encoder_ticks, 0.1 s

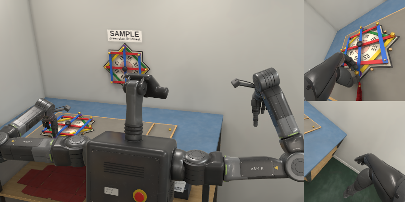R joints 104 81 -29 112 -86 115 -150, 364 -412 278, 0 0 -100, 100 0 0, 96, tips 15 -12 123, 21 106 124, 4 106 125, -13 107 122, -28 104 102. L joints 108 102 -86 110 69 -69 40, 425 567 49, 0 0 -100, -87 -49 0, 20, tips 15 -29 124, 23 -64 126, 7 -64 126, -10 -40 65, -22 -40 57. Torso joints 139. Base. Camera -858 -352 853, 88 26 -39, 28 -96 -3
3231,2967,1714,3326,1074,3354,337,96,15,-12,123,21,106,124,4,106,125,-13,107,122,-28,104,102,3280,3210,1066,3296,2832,1264,2502,20,15,-29,124,23,-64,126,7,-64,126,-10,-40,65,-22,-40,57,139,0,0,2048

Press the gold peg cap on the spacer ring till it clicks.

3231,2967,1713,3326,1074,3354,337,96,15,-12,123,21,106,124,4,106,125,-13,107,122,-28,104,102,3281,3211,1068,3296,2833,1262,2500,20,15,-29,124,23,-64,126,7,-64,126,-10,-40,65,-22,-40,58,139,0,0,2048
